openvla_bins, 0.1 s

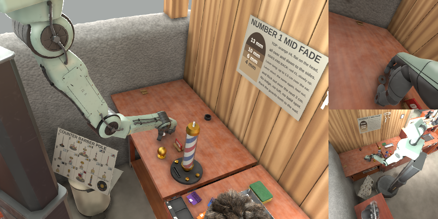R -4 142 1502, -14 73 67, 47 -55 69, 26, tips 22 25 129, 22 87 130, 8 52 89, -13 49 79. Base. Camera 1836, 5 -77 -64

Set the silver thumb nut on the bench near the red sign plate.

128 129 129 128 128 128 58 128 128 128 128 128 128 128 128 128 128 128 128 128 128 128
